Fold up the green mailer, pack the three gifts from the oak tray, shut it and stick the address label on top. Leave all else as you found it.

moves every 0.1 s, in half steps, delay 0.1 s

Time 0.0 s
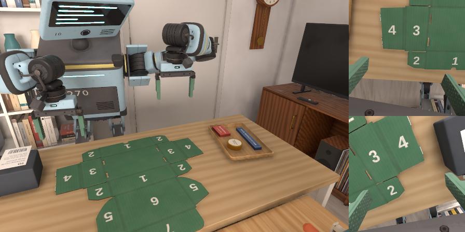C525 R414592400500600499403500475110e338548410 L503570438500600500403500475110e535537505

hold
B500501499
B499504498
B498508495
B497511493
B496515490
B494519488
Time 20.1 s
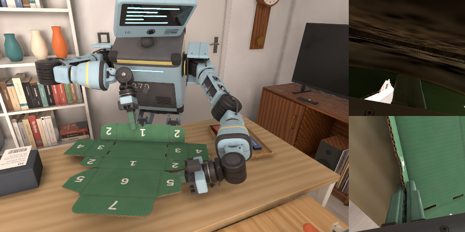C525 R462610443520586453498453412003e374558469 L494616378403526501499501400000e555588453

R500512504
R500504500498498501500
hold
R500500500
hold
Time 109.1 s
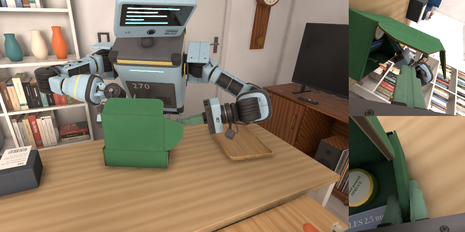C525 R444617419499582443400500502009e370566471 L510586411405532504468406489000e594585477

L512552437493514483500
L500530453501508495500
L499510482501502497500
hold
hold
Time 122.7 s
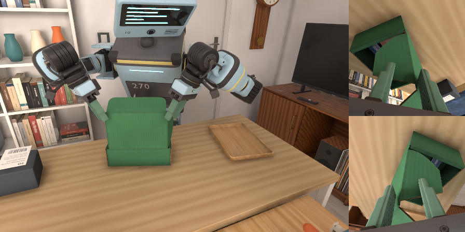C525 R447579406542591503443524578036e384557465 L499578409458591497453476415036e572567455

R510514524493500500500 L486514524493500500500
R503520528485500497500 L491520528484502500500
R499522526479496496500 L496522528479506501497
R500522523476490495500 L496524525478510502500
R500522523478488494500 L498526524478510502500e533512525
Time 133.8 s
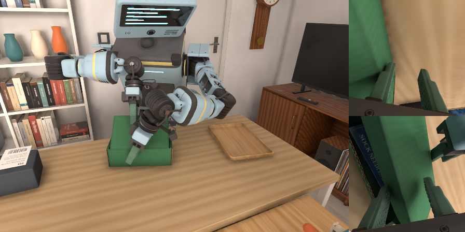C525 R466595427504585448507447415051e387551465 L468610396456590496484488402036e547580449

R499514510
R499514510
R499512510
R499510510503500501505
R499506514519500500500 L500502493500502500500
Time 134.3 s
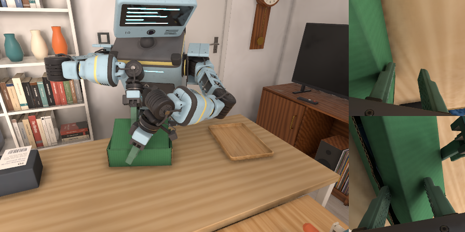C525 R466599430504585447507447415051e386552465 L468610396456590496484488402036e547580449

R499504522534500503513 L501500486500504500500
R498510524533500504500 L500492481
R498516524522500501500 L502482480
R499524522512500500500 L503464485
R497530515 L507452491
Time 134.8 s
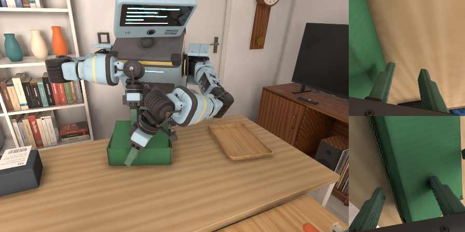C525 R465602436502594467507467406068e387554464 L468609392456590497482488402036e544578448

R498534508 L540448504495504499500
R500530504 L577454517489510497500
R501510502501500502503 L590458523487512498500e586488519
R499482498503500501466 L583462523490512499500
R496448481509498499500 L576468522490510499500
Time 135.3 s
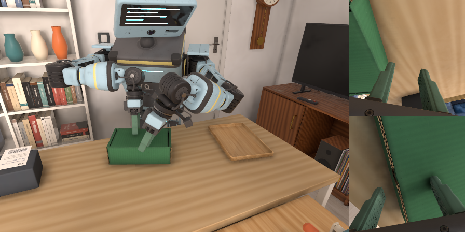C525 R465608438502595469507469405068e387558464 L481596394457590493477482404036e556573449

R488428468513496499500 L568474520490510499500
R456438468502494499500e460464514 L560480518489512497500
R415458474485490495500 L551486519488514495492
R375472474477488493500 L538492522487524489500
R352478469475490494500 L532498523483536480500
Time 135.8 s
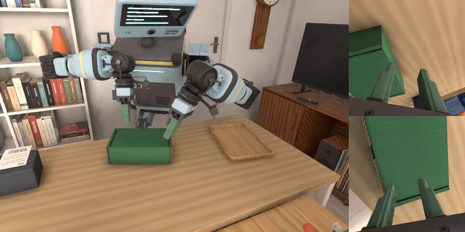C525 R455594431505595470512469406034e377551468 L500589400457590488466472410028e572572456

R345486466475490494500e361518591 L527500530480544470500
R349490468475488494500e375520604 L522500541480548466500e512478505
R358496472476488495500e397526605 L514500547480548466500
R368498473476490495500e412526607 L504498546479548468500
R373504473475490494500e429522607 L491506540483546471500
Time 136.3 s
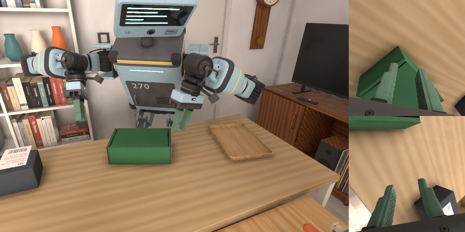C525 R414590423515585450519448417034e342556493 L506588409477596485426472438028e577568458

R373500473475488494500 L476506535488542472500
R371502474476488495500 L453510530492538475500e462474476
R371502474475490494500 L433512528492538475500e447466469
R374500475475488494500 L416516524490538476500e429456466
R382500477476488495500 L412518520491534477500e420468466
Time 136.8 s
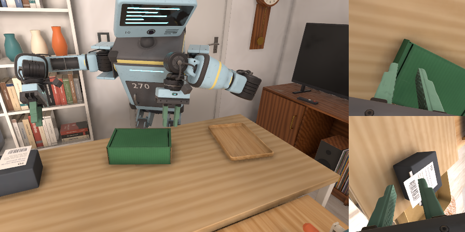C525 R379590416526570434523429434034e328561520 L497591419495597478403490476028e569562453

R426500485485494497500 L444510512495520487500e444484480
R475502494 L481504504500508496500
hold
hold
R501500502 L500500500
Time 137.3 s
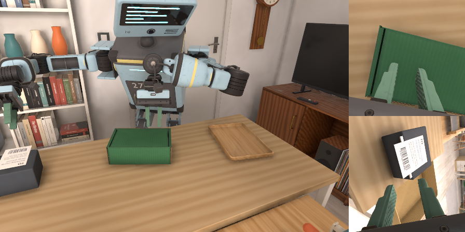C525 R362590413531562428525421443034e326562527 L485593422502597474400501493028e557557449

hold
hold
L500500500
L498500501
hold
hold
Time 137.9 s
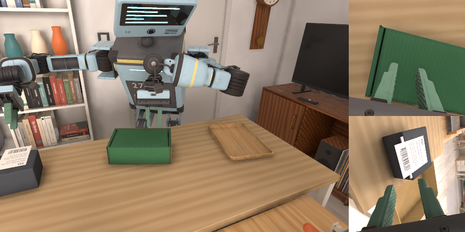C525 R362590413531562428525421443034e326562528 L485593422502597474400500493028e557558449

hold
R513524487485500495503
R528548477471498487500
R532560476468498484500
R530554476468500484500
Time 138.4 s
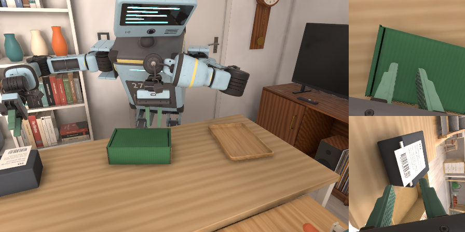C525 R366597410535549420520413455037e326565528 L484593422502597474400500493028e557558449

R527538470472500488500
R520520463482500492500
R519508458491500496500
R517502462497500499493
R509498476
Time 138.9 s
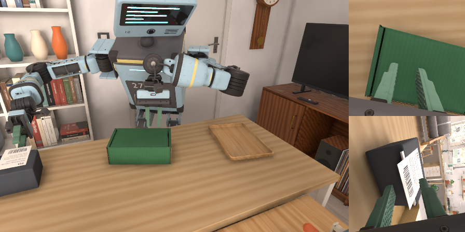C525 R373604400539531413513405472036e328572522 L484593422502597474400500493028e557558449

hold
R498498501
R498498501500500500470
R500500500
hold
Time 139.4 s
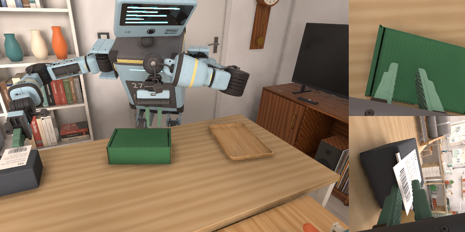C525 R373604398539531413513405472009e329573519 L484593422502597474400500493028e557558449

hold
R501504502
R500494500
R500482500
R502466499500500500500
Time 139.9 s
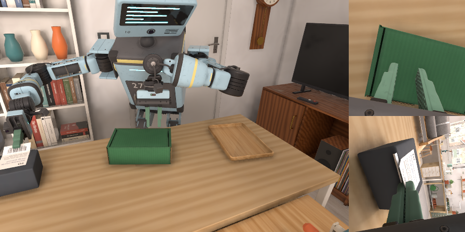C525 R373602398539531413513405472000e329573519 L484593422502597474400500493028e557558449

R502454499503500501500
R499426503510498506500e496468498
R503408510519492509500e498458492
R537432523518472510500e503474485
R573470533511452507500e507494477
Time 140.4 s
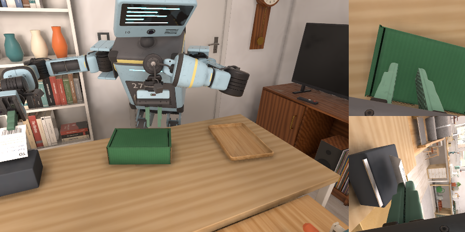C525 R374584399541541418519409464000e329566519 L485593422502597474400500493028e557558449

R614490544508440505500e513504467
R651490555506436506500e521508453
R668496556505436504500e531512438
R661500549503438501500e543516423
R648504543501440497500e551522421
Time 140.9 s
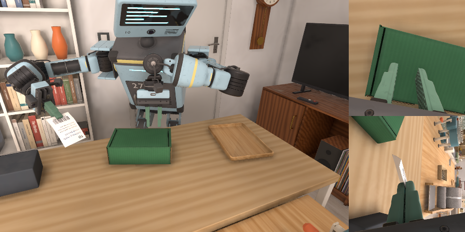C525 R411582413576548456542412476000e334567507 L485593422502597474400500493028e557558449

R639508539498440492500e562532419
R635514536498442489500e572538421
R632518536498444489500e583540423
R591514525499462491500e565528445
R536506509500484496500e527510479
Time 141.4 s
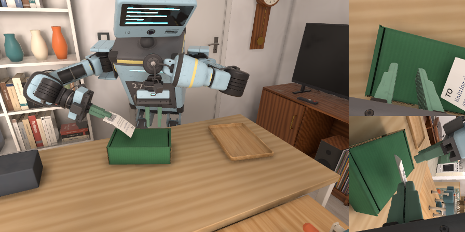C525 R449585423591542502542409501000e352575485 L485593422502597474400500493028e557558449

R503500501
hold
hold
hold
hold
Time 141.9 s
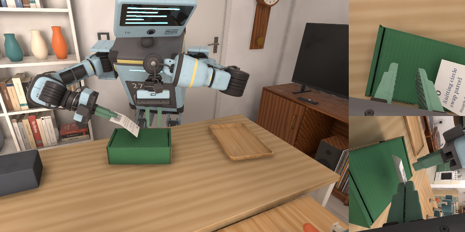C525 R451585423591541505541409502000e355577482 L485593422502597474400500493028e557558449

R497500499
R499500498
hold
hold
R529512502 L490500506e495492499
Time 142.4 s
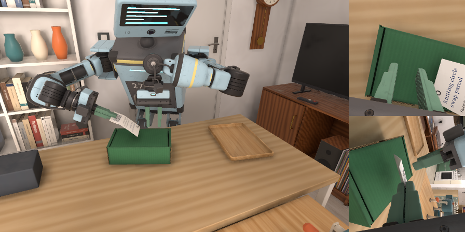C525 R451585423591541504541409502000e355577482 L484593422502597474400500493028e557558449

R555526502 L481502511500502500500e489486497
R556534504 L479506512e489484497
R540534502 L482508508500502500500e489488497
R521534499 L484508505e489496497
R504536500 L485512502500502500500
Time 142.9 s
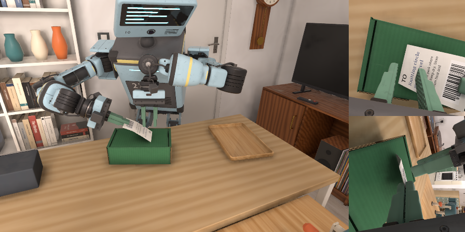C525 R462593424591541505541409502000e361580479 L480594424502597474400500494028e555555448

R495534499 L487516501
R493532500 L488518500
R493526500 L490522499
R493522500 L492526498
R494514501 L495528499
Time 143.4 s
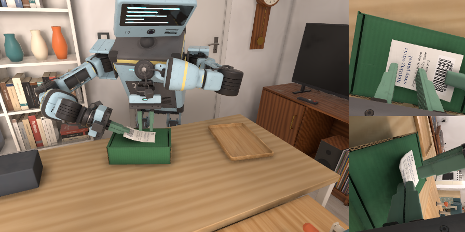C525 R461601423591541504541409502000e361585480 L477599424502597474400500495028e552557447

L496528500
L498526501
R500498500500500500512 L500522500
hold
R497492499
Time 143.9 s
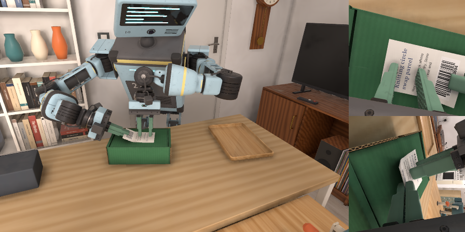C525 R461603424591541504541409503000e361586481 L476605424501596473400500495028e552561447

R487490498 L500514500502500499500
R477490497
R460492496e479492512 L504512500
R450488497e474488515 L507508500
R438478497e469484518 L504494500
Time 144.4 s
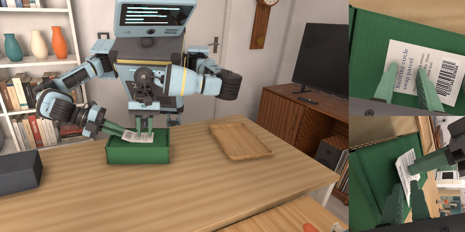C525 R454600423591541504541409502012e359585482 L475605424500596474400499495028e552561447

R424464496500500500528e466480520 L497480499
R409452496e463474524 L468474498
R402446495500500500533e468478524 L445482498
R404448494e474484520 L450502497
R416458496e483496515 L471520498
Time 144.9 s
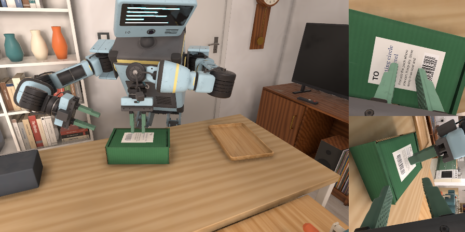C525 R431589422591541504541409502050e349579489 L468601424501597474400500495028e545558446

R451474499e492502510 L490526499
L497522499
L500514500
L501506502
L503488501
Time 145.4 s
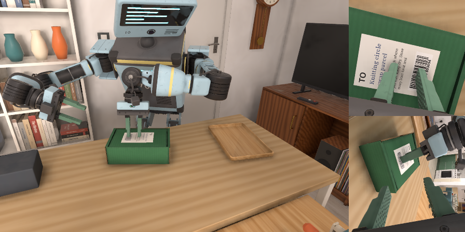C525 R422584422591541504541409502050e347579491 L466605423501596474400500495028e541560445

L510464501e513476502
R500500500 L536438502e534462506
L568426504
L594430505
L607442504
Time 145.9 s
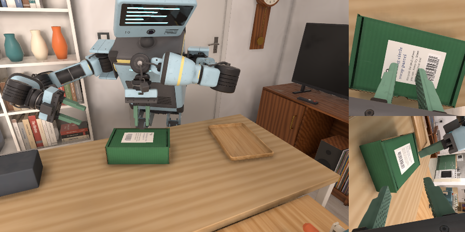C525 R422584422591541504541409502050e347579491 L476591424501597474400500495028e548554447

L613458503
L607474504e594490542
L565488504
hold
L498502501
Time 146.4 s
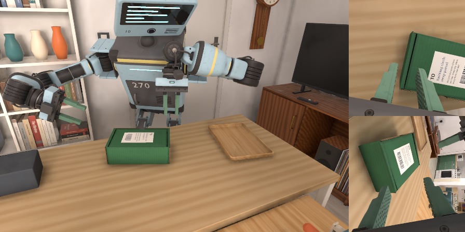C525 R422584422591541504541409502050e347578491 L500583425500597474400499495028e572551455

hold
hold
hold
hold
hold
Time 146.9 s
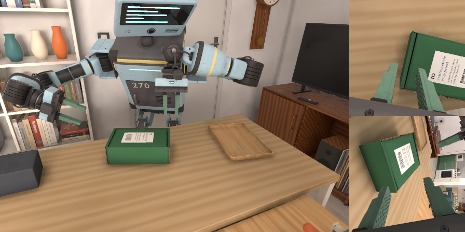C525 R422584422591541504541409502050e347578491 L500583425501597474400500495028e572551455

hold
hold
hold
hold
hold
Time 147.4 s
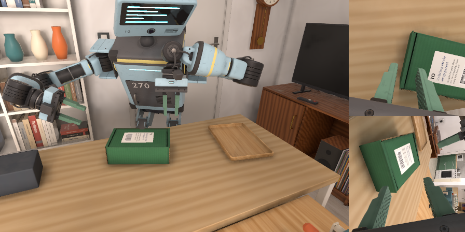C525 R422584422591541504541409502050e347578491 L500583425501597474400500495028e572551455

done
